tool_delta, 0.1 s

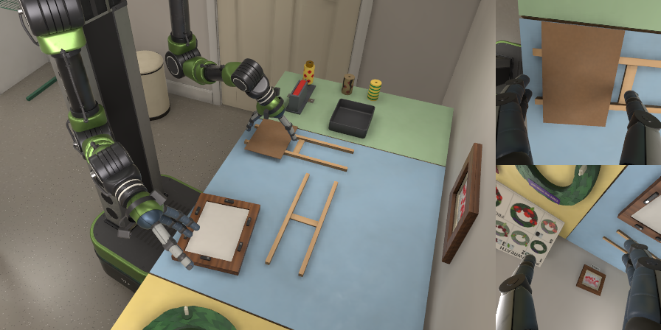R -125 749 537, 70 66 -27, -8 44 89, 126, tips 0 -75 146, 12 74 146, -12 74 147. L 77 915 1108, 6 99 16, 92 0 -39, 126, tips 0 79 143, 12 -78 145, -12 -77 145. Base. Camera 1722, 0 69 72, 100 0 0

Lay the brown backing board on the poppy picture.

R499501500500500500500t500500500i500500500m500500500 L501501501t500500500i500500500m500500500 B500500500
